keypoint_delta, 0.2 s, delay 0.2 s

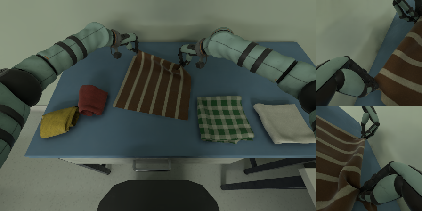R 106 450 489, -11 99 12, -68 -16 72, 0, tips 12 30 105, 18 40 105, 5 42 105. L -101 442 559, 22 95 22, -66 31 -68, 0, tips 11 -39 103, 17 -36 103, 3 -42 107. Base. Head 0 48. Camera 1296, 0 86 51, 100 0 0

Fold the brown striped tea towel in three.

R501514517503500497504500498t505532483i498480489m499490494 L505519518496500501495500502t505476486i497515491m502514492 B500500500 E500499
